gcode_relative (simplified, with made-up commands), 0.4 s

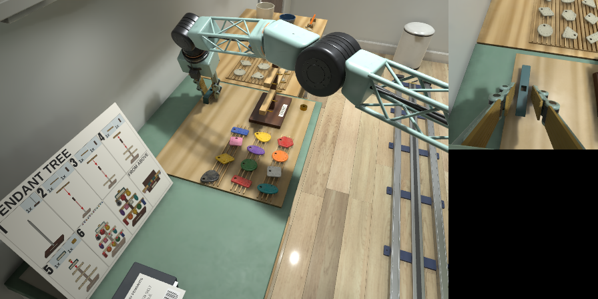R 1166 -304 891, 9 -42 -90, -98 -21 0, 42. Base. Camera 479 644 1656, 40 -61 -68, -84 -55 0

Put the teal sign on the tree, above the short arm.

G91 G1 X-0.1 Y-0.5 Z-1.0 A0.0 B0.0 C0.0 S14.1
